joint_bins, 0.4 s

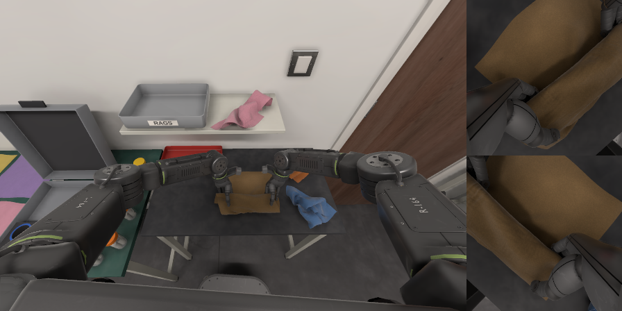R joints 70 24 -115 64 108 -61 29, 436 -129 33, -82 6 -57, 57 17 -80, 22, tips 12 22 104, 18 57 106, 3 56 105, -10 56 102, -23 58 92. L joints 56 20 -89 70 80 -68 52, 426 37 34, -76 -18 -63, -65 7 76, 31, tips 12 -17 105, 18 -60 105, 3 -60 105, -10 -60 103, -23 -63 92. Torso joints 843. Base. Camera 131 4 707, 63 4 -78, 6 -100 0

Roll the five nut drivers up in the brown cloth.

128 134 129 129 128 127 123 67 128 128 128 128 128 128 128 128 128 128 128 128 128 128 128 131 138 122 135 133 131 126 88 128 127 127 127 129 128 128 128 128 128 128 128 128 128 128 127 128 128 128
